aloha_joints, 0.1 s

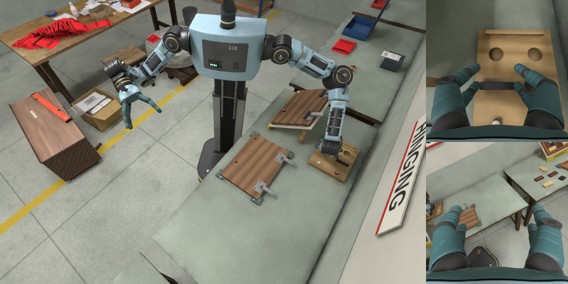R joints 6 41 23 127 -96 83 -98, 467 -257 415, 58 63 -51, 62 -75 -22, 112, tips 19 -66 131, 19 66 131, -19 66 131, -19 -66 131. L joints 0 74 -36 81 60 -89 -110, 208 583 63, -57 29 -77, 45 89 1, 55, tips 18 36 131, 19 -35 131, -19 -39 131, -19 39 131. Torso joints 846. Base. Camera 983 154 1067, -56 -15 -81, -21 98 -3
[0.004, 1.285, -0.635, 1.408, 1.048, -1.562, -1.922, 0.49, 0.018, 0.036, 0.131, 0.019, -0.035, 0.131, -0.019, -0.039, 0.131, -0.019, 0.039, 0.131, 0.097, 0.717, 0.401, 2.212, -1.676, 1.451, -1.716, 1.00, 0.019, -0.066, 0.131, 0.019, 0.066, 0.131, -0.019, 0.066, 0.131, -0.019, -0.066, 0.131, 0.846, 0.000, 0.000, 0.000]

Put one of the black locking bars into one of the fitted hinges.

[0.019, 1.320, -0.630, 1.513, 1.036, -1.611, -1.913, 0.50, 0.018, 0.036, 0.131, 0.019, -0.036, 0.131, -0.019, -0.033, 0.131, -0.019, 0.034, 0.131, 0.098, 0.718, 0.400, 2.211, -1.676, 1.451, -1.716, 1.00, 0.019, -0.066, 0.131, 0.019, 0.066, 0.131, -0.019, 0.066, 0.131, -0.019, -0.066, 0.131, 0.846, 0.000, 0.000, 0.000]
